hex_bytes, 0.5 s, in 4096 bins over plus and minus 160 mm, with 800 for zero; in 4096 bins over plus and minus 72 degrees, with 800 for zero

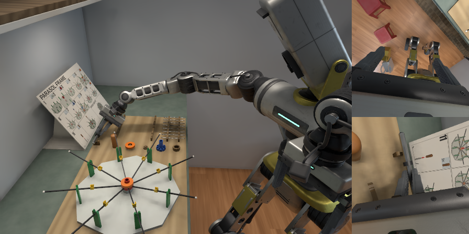R -336 650 926, -61 72 -33, -77 -64 2, 10. L 258 379 315, 0 100 0, -43 0 90, 110. Base. Camera 701, 2 52 86, 100 -3 0

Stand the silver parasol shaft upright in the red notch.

B0295C4587AB79F64BFF1800800800800800800000800800800
